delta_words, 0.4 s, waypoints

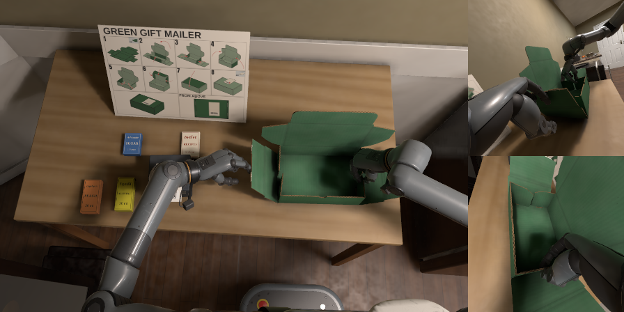R 350 1159 355, 13 97 -23, -71 25 66, 0, tips 15 40 123, 24 50 122, 6 45 64, -14 42 55. L 2 1115 356, 62 79 -3, -67 51 -53, 21, tips 17 -20 124, 26 -72 125, 6 -44 75, -13 -40 67. Base. Camera 1213, -1 94 35, 100 2 0

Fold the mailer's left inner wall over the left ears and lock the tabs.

R right 2 down 8 near 2 tipnear 1t508517493i499489495m500500500r500500501 L right 72 up 20 away 7 tipaway 6 cw 7 tipright 4 open 1t501500500i500499500m500500500r500500499 B500500500
